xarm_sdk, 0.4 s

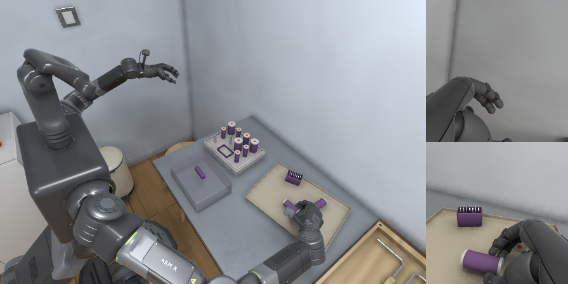R 617 -433 32, 18 56 -81, 98 1 22, 23, tips 15 28 124, 23 66 125, 6 66 125, -10 40 58, -21 40 52. L 583 362 222, 62 -53 -58, -65 -76 0, 45, tips 15 -17 124, 24 -77 125, 6 -77 125, -10 -40 66, -21 -39 59. Base. Camera 118 -588 823, 42 56 -71, 80 -59 0
right.set_servo_cartesian([617.1, -432.5, 32.1, 164.9, -32.8, 99.0])
right.set_gripper_position(207)
right.move_thumb(15.2, 27.6, 124.2)
right.move_index(23.4, 65.5, 125.3)
right.move_middle(6.4, 66.3, 124.6)
right.move_ring(-9.6, 40.4, 57.6)
right.move_little(-21.3, 40.4, 52.2)
left.set_servo_cartesian([583.4, 361.8, 221.7, -179.5, -54.8, -40.8])
left.set_gripper_position(399)
left.move_thumb(14.6, -16.6, 124.5)
left.move_index(24.0, -76.7, 125.4)
left.move_middle(5.9, -76.6, 125.3)
left.move_ring(-10.1, -40.3, 66.0)
left.move_little(-21.5, -38.9, 59.4)
base.move(0.0, 0.0, 0.0)

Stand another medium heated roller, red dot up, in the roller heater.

right.set_servo_cartesian([610.0, -355.3, 86.1, 160.7, -18.2, 107.8])
right.set_gripper_position(75)
right.move_thumb(16.4, 38.4, 121.7)
right.move_index(22.5, 59.0, 123.6)
right.move_middle(6.2, 61.8, 123.0)
right.move_ring(-10.6, 41.7, 56.3)
right.move_little(-21.1, 40.9, 51.9)
left.set_servo_cartesian([583.0, 362.1, 221.9, -179.6, -54.9, -40.8])
left.set_gripper_position(395)
left.move_index(23.9, -76.1, 125.4)
left.move_ring(-10.1, -40.3, 66.1)
left.move_little(-20.7, -39.1, 58.9)
base.move(-0.1, -0.1, 0.0)
